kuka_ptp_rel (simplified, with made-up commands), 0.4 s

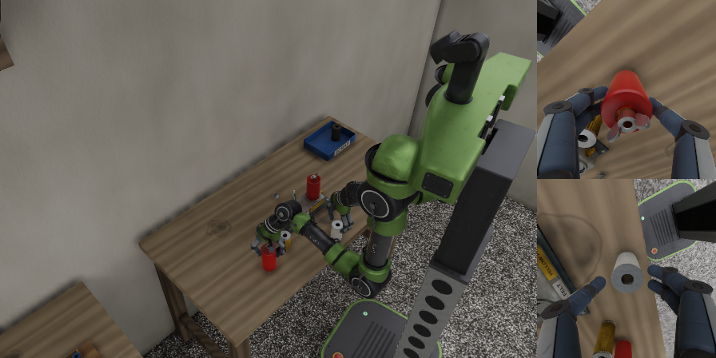R joints -47 -18 120 -37 -85 -115, 324 -53 910, 0 0 -100, -94 34 0, 57, tips 0 -38 145, 12 37 147, -12 37 147. L joints -8 -7 110 -30 -76 -132, 465 219 909, 0 0 -100, 77 64 0, 50, tips 0 34 145, 12 -32 146, -12 -33 146. Torso joints 728. Base. Camera -148 1029 2304, 42 -57 -70, -81 -58 -2

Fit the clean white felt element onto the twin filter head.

R: PTP_REL {A1 0.00, A2 0.12, A3 -1.43, A4 -0.04, A5 0.85, A6 0.72}
R: GRIP(42.2)
R: SET_thumb({thumb_x 0.0, thumb_y 5.6, thumb_z 0.1})
R: SET_index({index_x 0.0, index_y -4.3, index_z -0.4})
R: SET_middle({middle_x 0.0, middle_y -5.9, middle_z 0.1})
L: GRIP(35.0)
